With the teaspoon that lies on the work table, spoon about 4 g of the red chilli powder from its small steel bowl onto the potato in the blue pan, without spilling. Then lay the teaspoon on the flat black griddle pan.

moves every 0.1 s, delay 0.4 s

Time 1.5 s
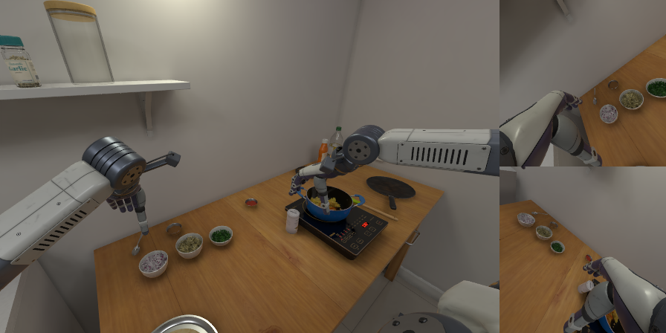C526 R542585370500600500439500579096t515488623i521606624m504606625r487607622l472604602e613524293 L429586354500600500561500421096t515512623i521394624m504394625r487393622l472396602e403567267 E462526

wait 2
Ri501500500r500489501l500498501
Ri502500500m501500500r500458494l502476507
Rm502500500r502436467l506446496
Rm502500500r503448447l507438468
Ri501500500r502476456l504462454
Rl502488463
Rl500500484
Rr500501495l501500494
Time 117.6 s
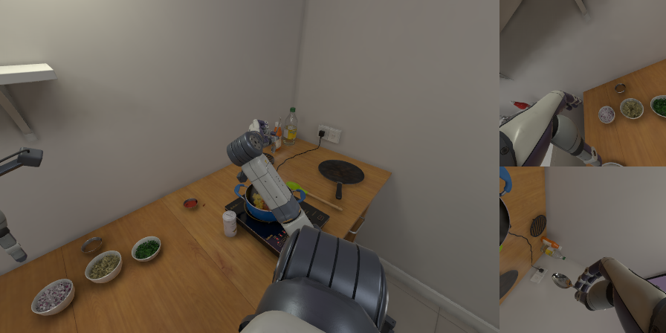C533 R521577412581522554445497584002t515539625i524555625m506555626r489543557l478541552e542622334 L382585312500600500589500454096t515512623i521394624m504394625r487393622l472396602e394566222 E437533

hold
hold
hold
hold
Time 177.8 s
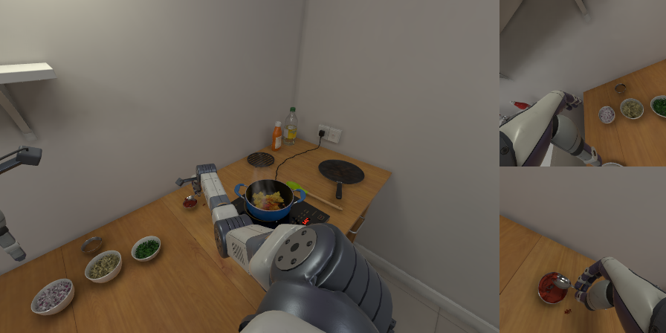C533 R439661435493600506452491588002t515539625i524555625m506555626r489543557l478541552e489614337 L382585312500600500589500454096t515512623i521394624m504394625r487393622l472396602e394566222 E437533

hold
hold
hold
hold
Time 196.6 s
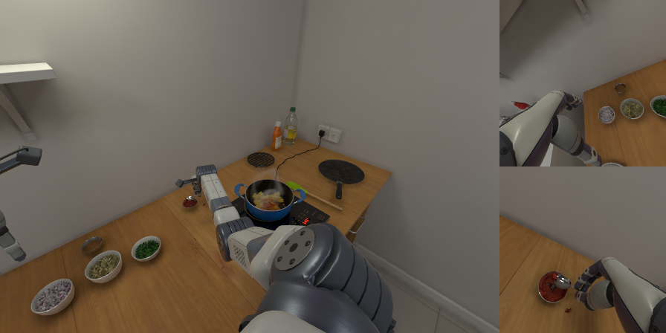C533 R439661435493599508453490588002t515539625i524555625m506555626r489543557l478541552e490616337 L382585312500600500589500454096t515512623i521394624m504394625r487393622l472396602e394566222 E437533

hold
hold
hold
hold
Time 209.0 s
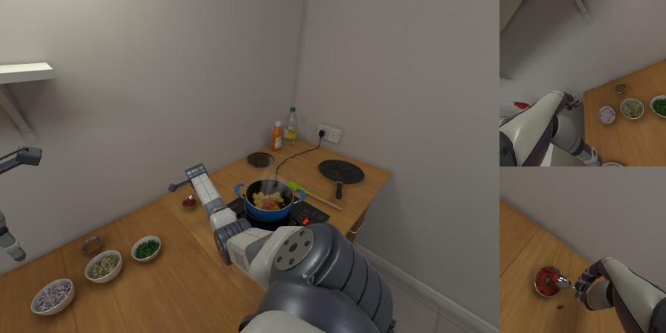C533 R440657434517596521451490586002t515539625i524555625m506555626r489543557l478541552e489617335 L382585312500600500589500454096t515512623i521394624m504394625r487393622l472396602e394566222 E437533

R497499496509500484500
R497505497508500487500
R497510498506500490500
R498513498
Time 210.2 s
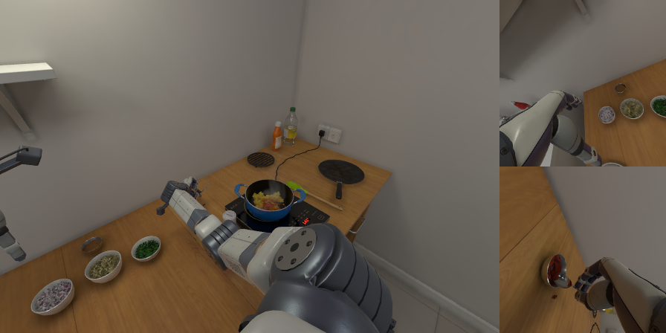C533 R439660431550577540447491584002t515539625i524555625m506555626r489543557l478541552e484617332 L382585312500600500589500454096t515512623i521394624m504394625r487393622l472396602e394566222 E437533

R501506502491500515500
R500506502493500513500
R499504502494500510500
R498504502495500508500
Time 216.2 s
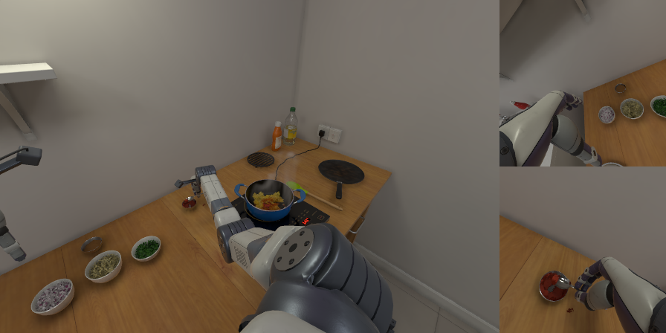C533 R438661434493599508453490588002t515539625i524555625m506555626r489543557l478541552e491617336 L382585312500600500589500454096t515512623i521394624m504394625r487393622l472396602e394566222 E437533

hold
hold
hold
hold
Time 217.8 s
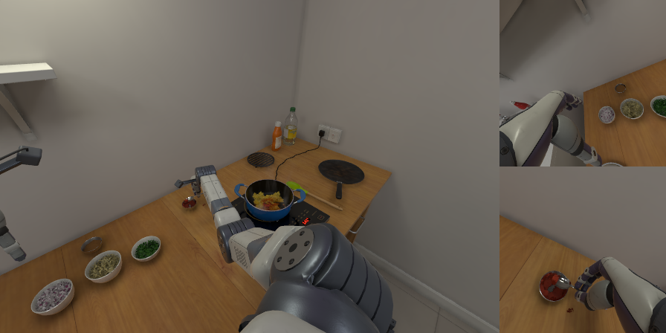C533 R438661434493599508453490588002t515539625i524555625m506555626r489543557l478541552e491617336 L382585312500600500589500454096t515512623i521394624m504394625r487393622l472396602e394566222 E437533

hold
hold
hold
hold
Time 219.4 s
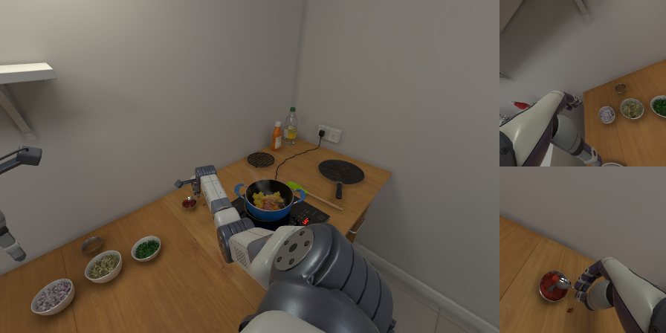C533 R438661434493599508453490588002t515539625i524555625m506555626r489543557l478541552e491617336 L382585312500600500589500454096t515512623i521394624m504394625r487393622l472396602e394566222 E437533

hold
hold
hold
hold
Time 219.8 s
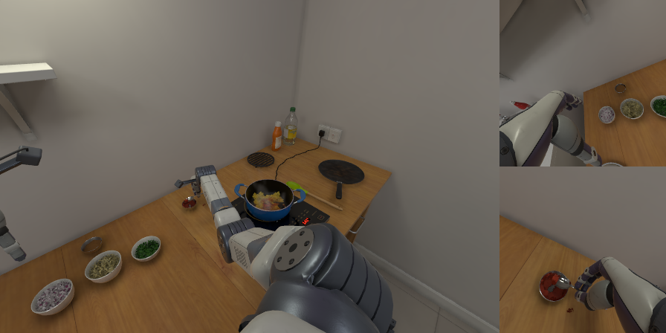C533 R438661434493599508453490588002t515539625i524555625m506555626r489543557l478541552e491617336 L382585312500600500589500454096t515512623i521394624m504394625r487393622l472396602e394566222 E437533

hold
hold
hold
hold
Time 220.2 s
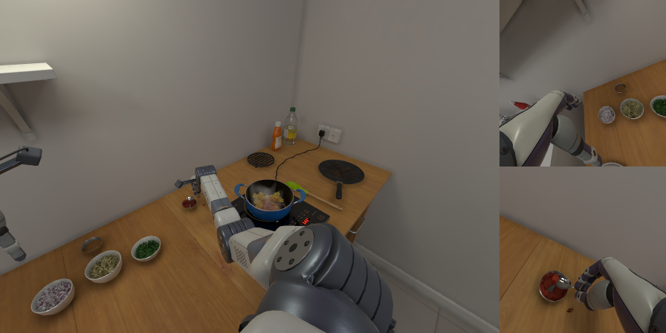C533 R438661434493599508453490588002t515539625i524555625m506555626r489543557l478541552e491617336 L382585312500600500589500454096t515512623i521394624m504394625r487393622l472396602e394566222 E437533

hold
hold
hold
hold
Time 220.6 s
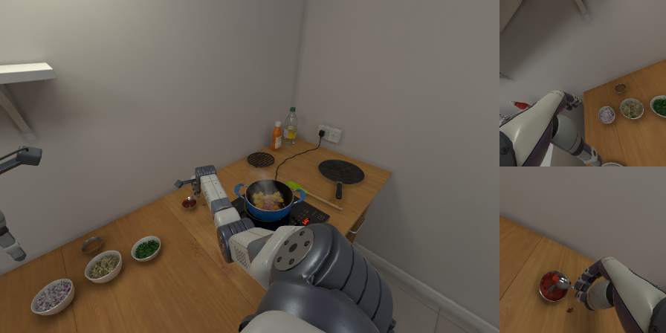C533 R438661434493599508453490588002t515539625i524555625m506555626r489543557l478541552e491617336 L382585312500600500589500454096t515512623i521394624m504394625r487393622l472396602e394566222 E437533

hold
hold
hold
hold
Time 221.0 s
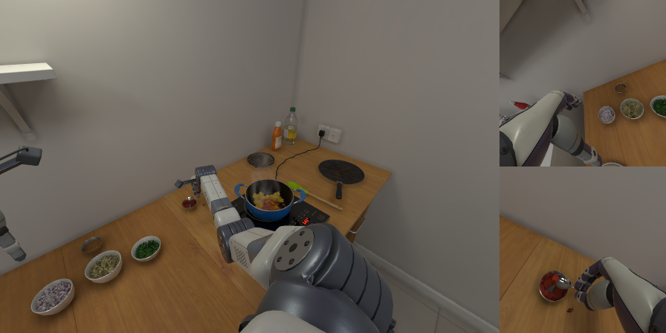C533 R438661434493599508453490588002t515539625i524555625m506555626r489543557l478541552e491617336 L382585312500600500589500454096t515512623i521394624m504394625r487393622l472396602e394566222 E437533

hold
hold
hold
hold
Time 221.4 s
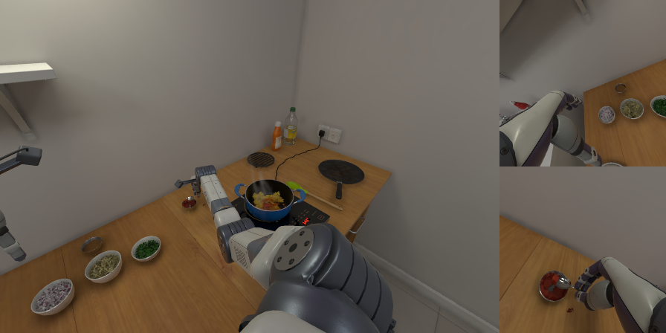C533 R438661434493599508453490588002t515539625i524555625m506555626r489543557l478541552e491617336 L382585312500600500589500454096t515512623i521394624m504394625r487393622l472396602e394566222 E437533

hold
hold
hold
hold
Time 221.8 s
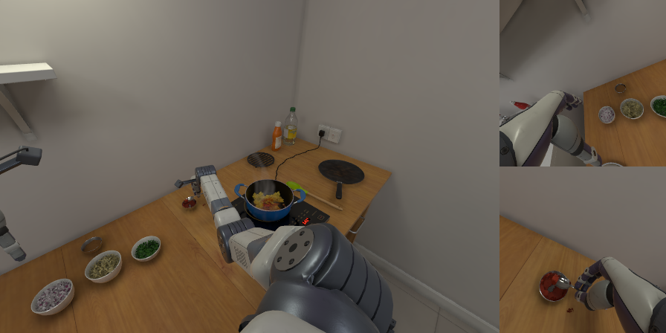C533 R438661434493599508453490588002t515539625i524555625m506555626r489543557l478541552e491617336 L382585312500600500589500454096t515512623i521394624m504394625r487393622l472396602e394566222 E437533

hold
hold
hold
hold
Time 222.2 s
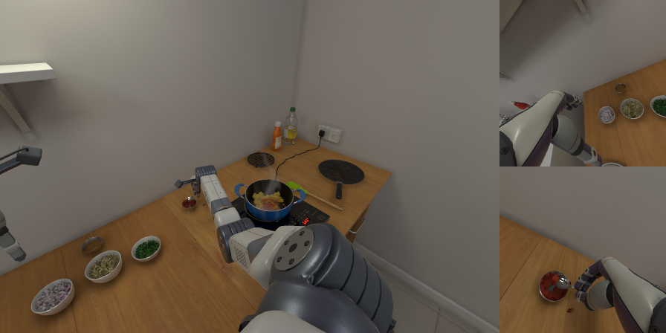C533 R438661434493599508453490588002t515539625i524555625m506555626r489543557l478541552e491617336 L382585312500600500589500454096t515512623i521394624m504394625r487393622l472396602e394566222 E437533

R505490500
R511478499500500501500
R518467498501500502500
R524462496
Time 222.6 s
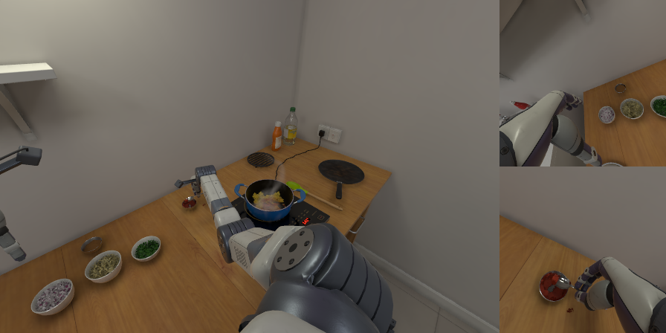C533 R438661434493599508453490588002t515539625i524555625m506555626r489543557l478541552e491617336 L382585312500600500589500454096t515512623i521394624m504394625r487393622l472396602e394566222 E437533

R532463496501499500500
R539467495501499499500
R544473494501500498500
R547475493502500497500
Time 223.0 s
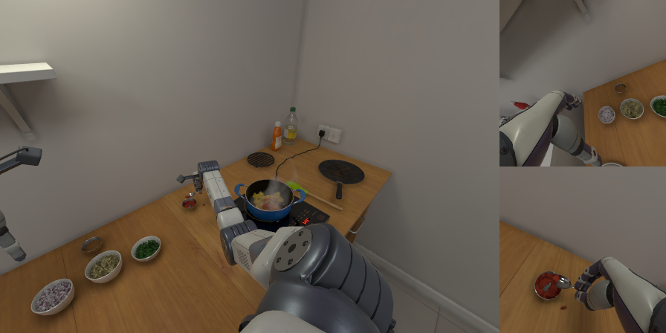C533 R444651433491599509454488588002t515539625i524555625m506555626r489543557l478541552e496620335 L382585312500600500589500454096t515512623i521394624m504394625r487393622l472396602e395566222 E437533

R549477493502500496500
R549478493501500496500
R549478493501500495500e524503500
R550479492502500495500e524502499
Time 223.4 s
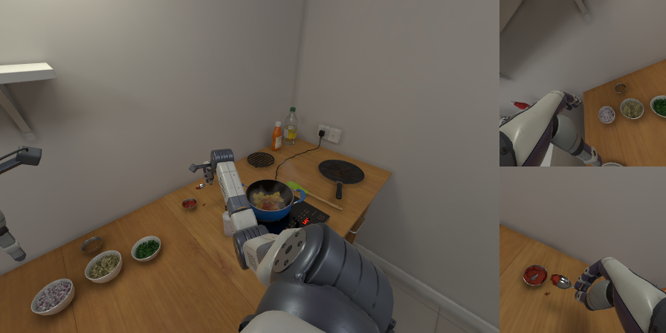C533 R460637431493599511453487587002t515539625i524555625m506555626r489543557l478541552e506624334 L382585312500600500589500454096t515512623i521394624m504394625r487393622l472396602e395566222 E437533

R549480492503500494500
R548483492504500492500
R547486492505500489500
R546489491507500487500
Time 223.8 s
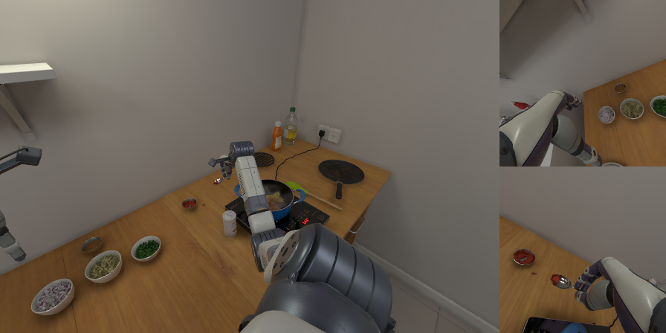C533 R481628428499599514452487587002t515539625i524555625m506555626r489543557l478541552e516625334 L382585312500600500589500454096t515512623i521394624m504394625r487393622l472396602e394566222 E437533

R544492490508501486500
R543494489509501485500
R541496489509500484500
R539496489509500483500
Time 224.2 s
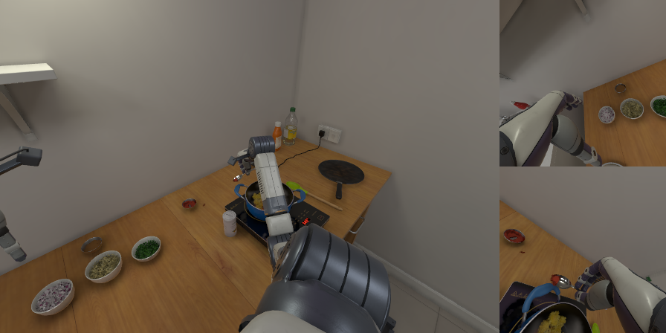C533 R502621424511597521451487586002t515539625i524555625m506555626r489543557l478541552e529627331 L382585312500600500589500454096t515512623i521394624m504394625r487393622l472396602e394566222 E437533

R530497490508500484500
R521498491508500484500
R510498493509500484500
R501498493510500484500
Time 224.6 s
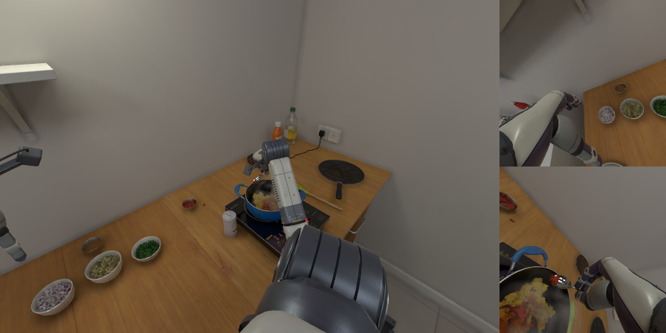C533 R520618420532589534448487584002t515539625i524555625m506555626r489543557l478541552e541629324 L382585312500600500589500454096t515512623i521394624m504394625r487393622l472396602e394566222 E437533

R495498493509500484500
R493499494509501484500
R492500495509501484500
R490501494509500484500
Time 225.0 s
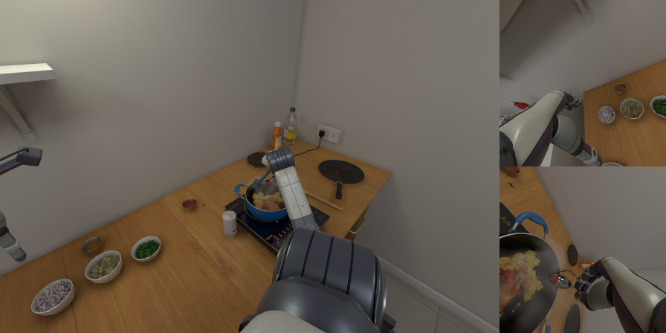C533 R528616417551574544445489583002t515539625i524555625m506555626r489543557l478541552e547631317 L382585312500600500589500454096t515512623i521394624m504394625r487393622l472396602e394566222 E437533

R489501494509500483500
R490502494509500484500
R490503494509500484500
R491503495509500485500
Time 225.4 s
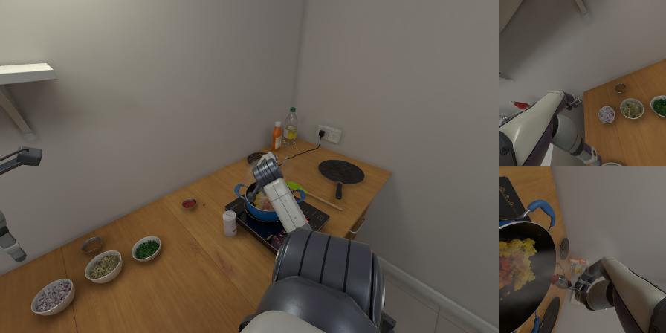C533 R526615414567553552444491582002t515539625i524555625m506555626r489543557l478541552e549632313 L382585312500600500589500454096t515512623i521394624m504394625r487393622l472396602e394566222 E437533

R494502497506500490500
hold
hold
hold
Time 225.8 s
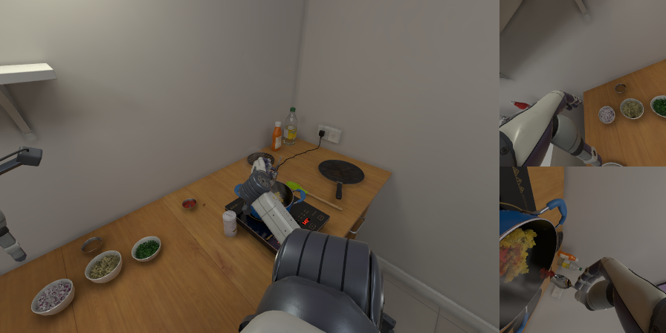C533 R522615412577529557442494581002t515539625i524555625m506555626r489543557l478541552e550634310 L382585312500600500589500454096t515512623i521394624m504394625r487393622l472396602e394566222 E437533

hold
R500500500
hold
hold
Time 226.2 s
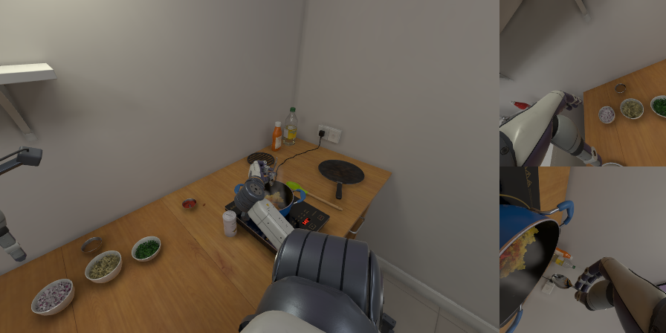C533 R521615412578522558441494581002t515539625i524555625m506555626r489543557l478541552e550634309 L382585312500600500589500454096t515512623i521394624m504394625r487393622l472396602e394566222 E437533

hold
hold
hold
hold
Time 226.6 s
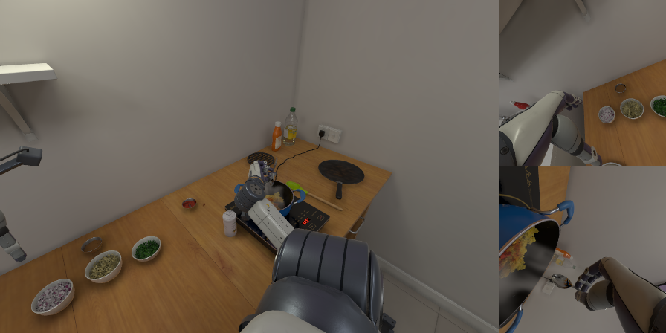C533 R521615412578522558441495581002t515539625i524555625m506555626r489543557l478541552e550634309 L382585312500600500589500454096t515512623i521394624m504394625r487393622l472396602e394566222 E437533

hold
hold
hold
hold
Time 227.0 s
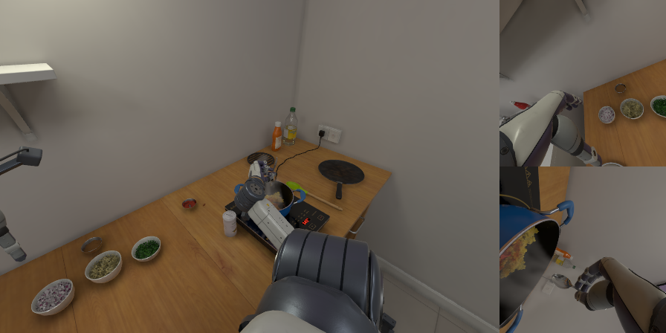C533 R521615412578522558441495581002t515539625i524555625m506555626r489543557l478541552e550634309 L382585312500600500589500454096t515512623i521394624m504394625r487393622l472396602e394566222 E437533

hold
hold
hold
hold
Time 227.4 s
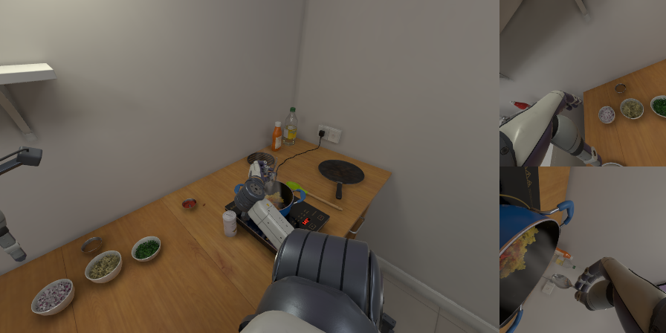C533 R521615412578522558441494581002t515539625i524555625m506555626r489543557l478541552e550634309 L382585312500600500589500454096t515512623i521394624m504394625r487393622l472396602e394566222 E437533

hold
hold
hold
hold
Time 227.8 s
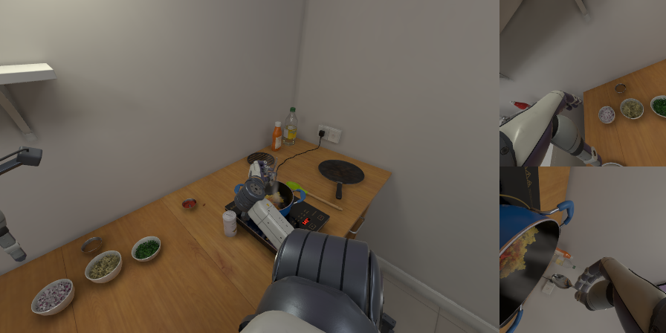C533 R521615412578522558441494581002t515539625i524555625m506555626r489543557l478541552e550634309 L382585312500600500589500454096t515512623i521394624m504394625r487393622l472396602e394566222 E437533

hold
hold
hold
hold
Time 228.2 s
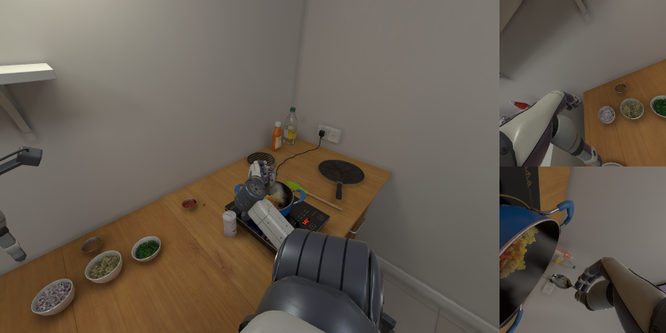C533 R521615412578522558441495581002t515539625i524555625m506555626r489543557l478541552e550634309 L382585312500600500589500454096t515512623i521394624m504394625r487393622l472396602e394566222 E437533

hold
hold
hold
hold
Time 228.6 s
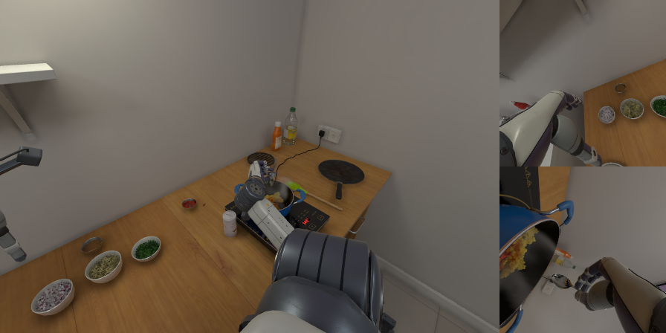C533 R521615412578522558441495581002t515539625i524555625m506555626r489543557l478541552e550634309 L382585312500600500589500454096t515512623i521394624m504394625r487393622l472396602e394566222 E437533

hold
hold
hold
hold
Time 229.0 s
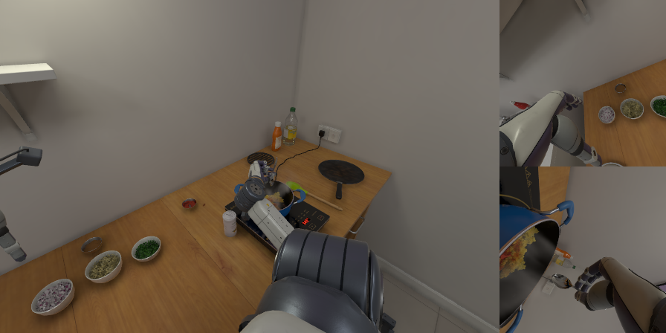C533 R521615412578522558441494581002t515539625i524555625m506555626r489543557l478541552e550634309 L382585312500600500589500454096t515512623i521394624m504394625r487393622l472396602e394566222 E437533

hold
hold
hold
hold
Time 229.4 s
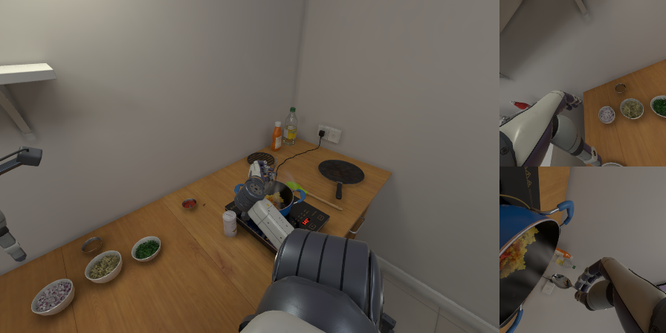C533 R521615412578522558441494581002t515539625i524555625m506555626r489543557l478541552e550634309 L382585312500600500589500454096t515512623i521394624m504394625r487393622l472396602e394566222 E437533

hold
hold
hold
hold
